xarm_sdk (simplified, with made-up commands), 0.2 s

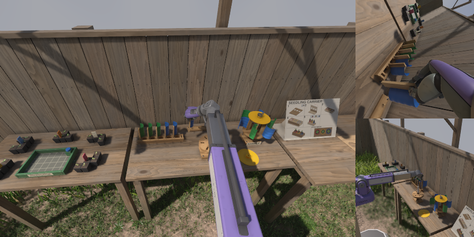R 824 -47 217, 54 -12 -83, 25 97 3, 3, tips 15 38 122, 24 56 121, 7 56 123, -8 28 64, -17 31 56. Base. Camera 41 158 875, 77 -12 -63, -15 -99 0
arm.set_servo_cartesian([824.3, -46.6, 216.7, 178.2, 33.7, 164.3])
arm.set_gripper_position(28)
arm.move_thumb(14.6, 37.8, 121.8)
arm.move_index(23.9, 55.6, 121.4)
arm.move_middle(6.6, 56.3, 122.7)
arm.move_ring(-7.7, 28.3, 64.2)
arm.move_little(-16.8, 31.2, 56.2)
base.move(0.0, 0.0, 0.0)

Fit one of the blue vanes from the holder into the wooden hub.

arm.set_servo_cartesian([798.3, -88.9, 239.7, 178.9, 33.7, 156.6])
arm.set_gripper_position(0)
arm.move_thumb(16.8, 52.3, 115.8)
arm.move_index(22.4, 48.7, 119.6)
arm.move_middle(5.8, 48.6, 119.1)
arm.move_ring(-7.9, 28.3, 62.7)
arm.move_little(-16.3, 31.2, 56.9)
base.move(0.1, -0.1, 0.0)
